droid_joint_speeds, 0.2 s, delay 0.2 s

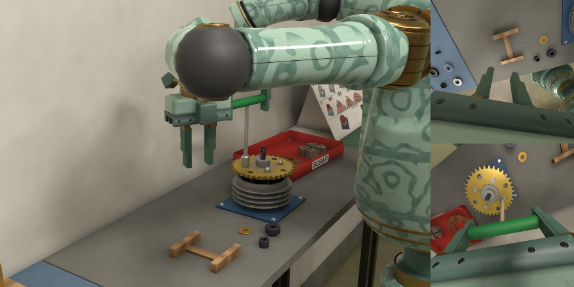R joints 100 6 -93 92 128 -107 -45, 416 35 1076, 1 -2 -100, 27 96 -2, 104. L joints 102 71 -101 128 122 -104 59, 359 305 1053, 0 0 -100, -50 -86 0, 32. Torso joints 391. Base. Camera -196 1081 1402, 53 -79 -32, -83 -56 0

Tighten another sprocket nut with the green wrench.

[0.21, 0.00, 0.07, -0.03, 0.28, -0.12, 0.03, 0.15, 0.00, 0.00, 0.00, 0.00, 0.00, 0.00, 0.00, 0.71, 0.000, 0.000, 0.000, 0.00]
